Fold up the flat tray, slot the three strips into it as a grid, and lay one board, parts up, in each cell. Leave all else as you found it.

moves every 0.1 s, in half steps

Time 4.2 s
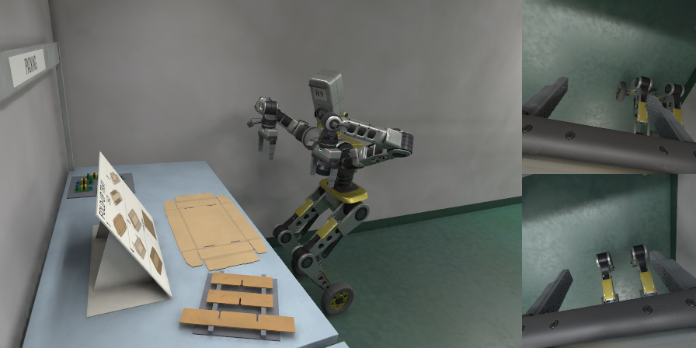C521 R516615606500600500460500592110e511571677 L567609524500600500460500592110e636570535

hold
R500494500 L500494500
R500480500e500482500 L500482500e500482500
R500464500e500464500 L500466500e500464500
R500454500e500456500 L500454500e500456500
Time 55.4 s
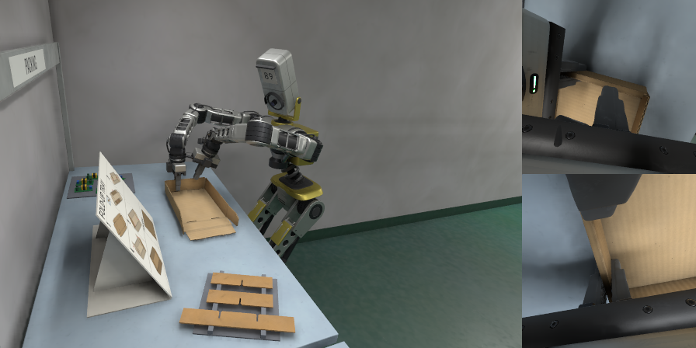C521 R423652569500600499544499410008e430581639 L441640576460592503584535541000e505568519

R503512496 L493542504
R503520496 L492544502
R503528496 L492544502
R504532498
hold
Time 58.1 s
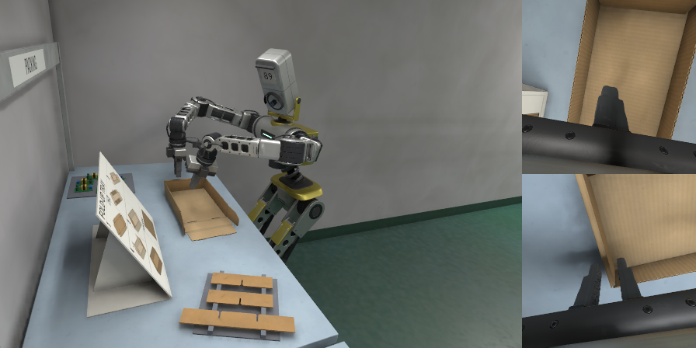C521 R424635569500600500544500410024e431573640 L446631532464591520587525543000e533576496

L512490394512504496500e535520484
L510488395510502497500
L509490398510502497500
L508492417508502498500
L508494442506502499500
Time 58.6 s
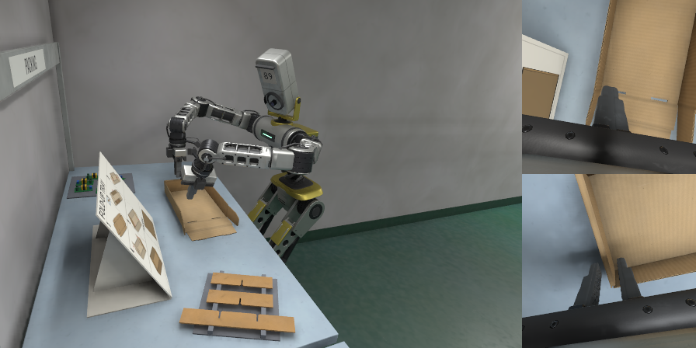C521 R424635569500600500543500410024e431573640 L449628506467590530589518543000e539581493

L503496471
hold
hold
hold
hold
hold
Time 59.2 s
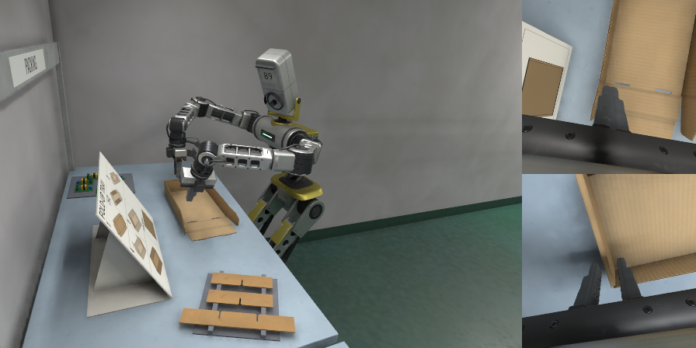C521 R424635569500600500543500410024e431573640 L450628501467589532589517542000e539582493

R501500502
R503498501 L501498502
hold
hold
hold
R512500493495518496494 L478518493484496483500
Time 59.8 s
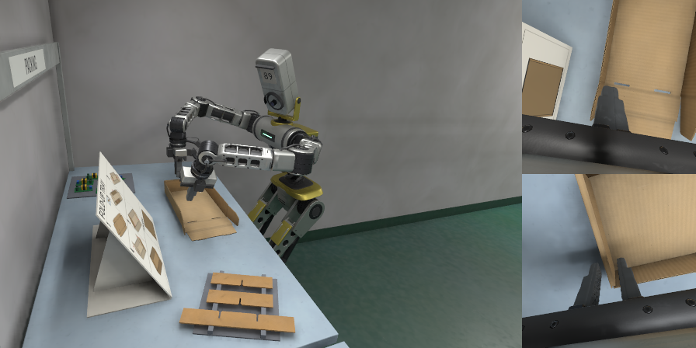C521 R424635569500600500543500410024e431573640 L450627501467589532589517542000e539582493

R526500484492538489488 L456536485469492467500e403476543
R530500480488548486500 L444548484462492459500e375480566
R534498475488552486496 L448552482462492459500
R538496473488556486500 L464562487472494472500
R538498473487560484494e498496510 L483572493484498486500
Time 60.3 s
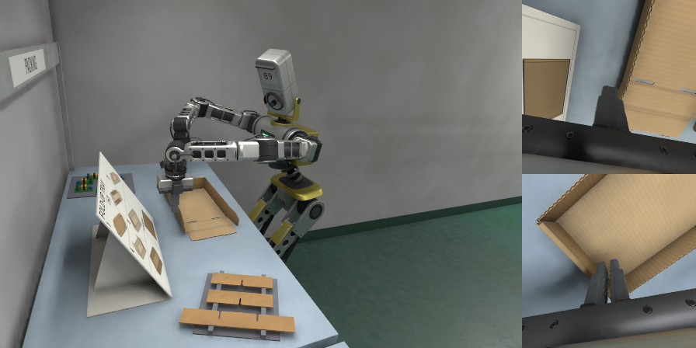C521 R433634563509599488499488401006e431574642 L438641497498600503589501545000e510581509

R538498473486560482500e499492512 L495552496
R537498471486560482500 L498520501
R537496471485562485500
R537496471485562485500
R535500472486560482500e503486505
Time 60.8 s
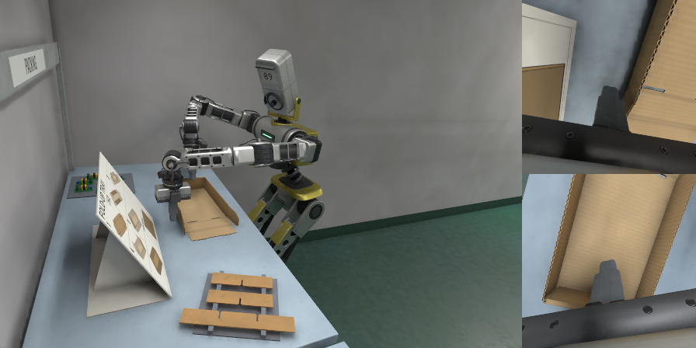C521 R442634556511595470447480417000e431572644 L437647497500600500589500546000e508584511

R533506473486560482500
R529532478488552486500
R523564483492540489500
R513576491494524494500
R504570495496510497500e498524483
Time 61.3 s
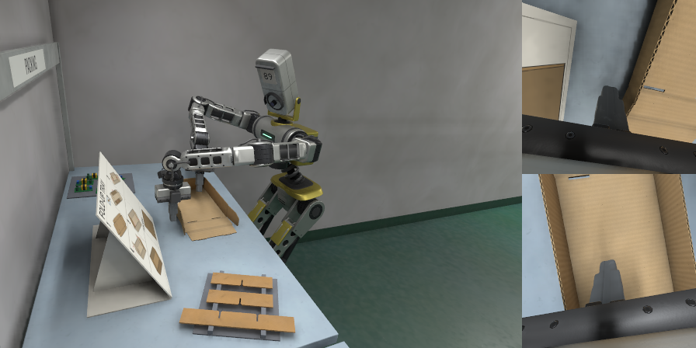C521 R450643550506590456414483453000e431574641 L437647497500600500589500546000e508584511

R502554499
R499536498
R499526498
R500528496 L501502497
R500530496 L521504471
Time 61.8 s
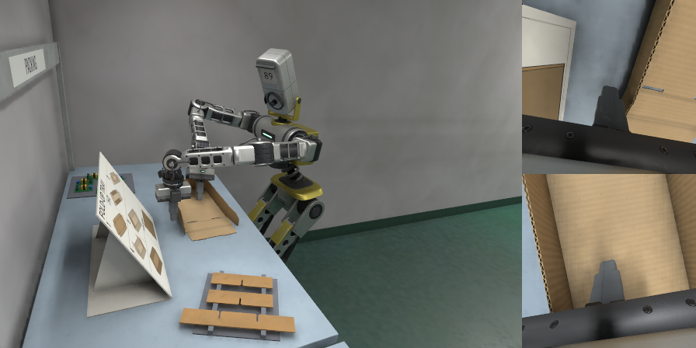C521 R450652550505589454413482455000e431577639 L437647497500600500589501546000e508584511

L546504442
L564502462
L573502509e579474449
R500530496 L563502546e569470463
L543502572
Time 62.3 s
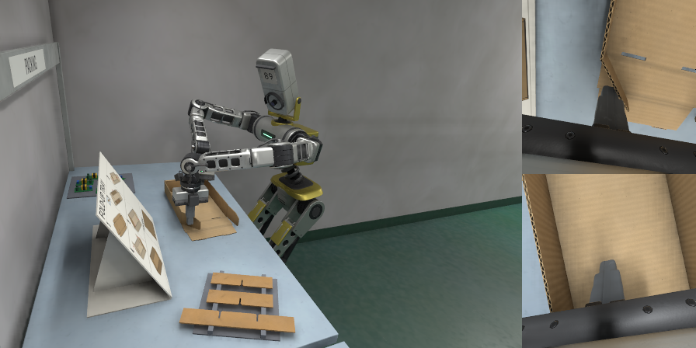C521 R450652550505589454412482455000e431577639 L453647493499600499589501546000e525580499

L509502586
L477504585
L447504567
L427502541e429506545
L439502521e444504539
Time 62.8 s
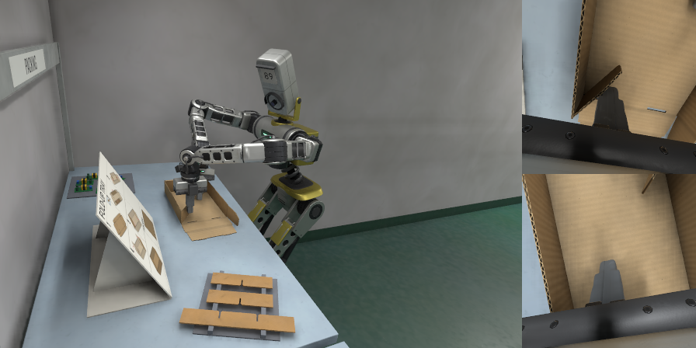C521 R450652550505589454412482455000e431577639 L446647514500600499589500546000e516579505

L472502508
hold
hold
hold
hold
L497504495
